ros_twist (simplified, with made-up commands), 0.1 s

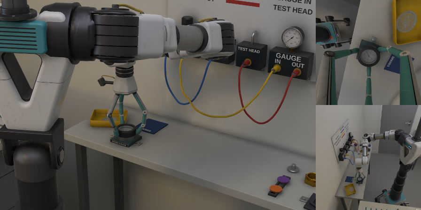R 526 -122 41, 0 0 -100, 80 -60 0, 69, tips 0 -39 198, 37 20 199, -34 22 199. Base. Camera -1067 -453 841, 91 13 -40, 14 -99 0

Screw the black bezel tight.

twist: {linear: {x: -0.002, y: -0.002, z: 0.020}, angular: {x: 0.01, y: -0.01, z: 0.06}}
gripper: {position: 0.076}
thumb: {thumb_x: 0.000, thumb_y: -0.044, thumb_z: 0.000}
index: {index_x: 0.032, index_y: 0.023, index_z: 0.000}
middle: {middle_x: -0.042, middle_y: 0.025, middle_z: 0.000}
cmd_vel: {linear: {x: 0.000, y: 0.000}, angular: {z: 0.00}}
